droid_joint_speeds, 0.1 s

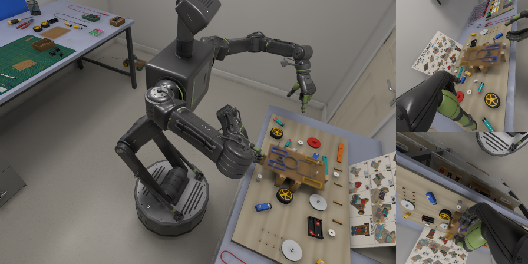R joints 91 22 -112 134 35 -98 -50, 426 -89 975, 98 -16 -11, -9 13 -99, 32, tips 15 24 124, 21 70 126, 4 70 125, -13 71 122, -28 73 109. L joints 77 61 -62 101 91 -71 -7, 504 249 1049, -1 0 -100, -71 71 1, 70, tips 15 12 123, 15 -101 125, 6 -44 74, -10 -41 66, -22 -39 59. Torso joints 430. Base. Camera 360 -762 1727, -20 66 -73, 91 40 10

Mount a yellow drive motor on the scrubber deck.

[-0.23, -0.36, -0.53, -0.24, -0.60, -0.10, -0.08, 0.67, 0.000, 0.000, 0.000, 0.000, 0.000, 0.000, 0.000, 0.000, 0.000, 0.000, 0.000, 0.000, 0.000, 0.000, 0.000, 0.00, -0.01, 0.00, 0.00, 0.00, 0.00, 0.00, 0.28, 0.000, 0.000, 0.000, 0.000, 0.000, 0.000, 0.000, 0.000, 0.000, 0.000, 0.000, 0.000, 0.000, 0.000, 0.000, 0.000, 0.000, 0.000, 0.00]
